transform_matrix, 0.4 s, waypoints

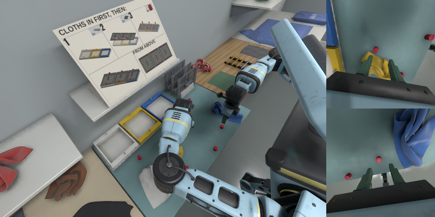R 392 -134 95, -1 -1 -100, 0 -100 1, 47. L 527 103 106, -1 1 -100, -99 10 1, 44. Base. Camera 258 446 821, 50 -41 -76, -71 -70 -9
right matrix: 1.000 0.001 -0.011 0.392 0.001 -1.000 -0.005 -0.134 -0.011 0.005 -1.000 0.095; gripper: 0.047
left matrix: -0.102 -0.995 -0.011 0.527 -0.995 0.101 0.009 0.103 -0.008 0.012 -1.000 0.106; gripper: 0.044
base: 0.000 0.000 0.000

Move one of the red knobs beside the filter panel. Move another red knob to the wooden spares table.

right matrix: 1.000 0.001 -0.010 0.394 0.001 -1.000 -0.005 -0.132 -0.010 0.005 -1.000 0.068
left matrix: -0.240 -0.971 -0.005 0.540 -0.971 0.240 0.014 0.097 -0.012 0.008 -1.000 0.072
